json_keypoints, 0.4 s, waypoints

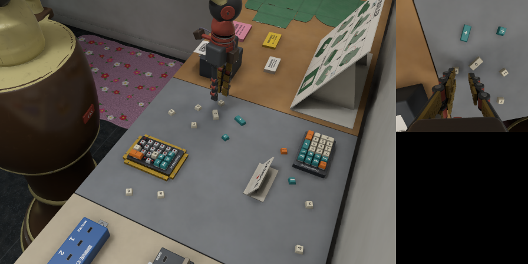R 546 183 63, -2 -2 -100, -35 -94 2, 27. Base. Camera 708 -622 779, -18 65 -74, 96 27 0
{"arm": {"points": [548.2, 185.6, 182.6, 554.6, 205.3, 62.1, 538.2, 161.2, 63.2]}, "base": [0.0, 0.0, 0.000]}

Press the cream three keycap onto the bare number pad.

{"arm": {"points": [554.5, 198.1, 158.8, 565.5, 218.0, 38.6, 542.7, 176.8, 39.0]}, "base": [-0.1, -0.5, 0.000]}
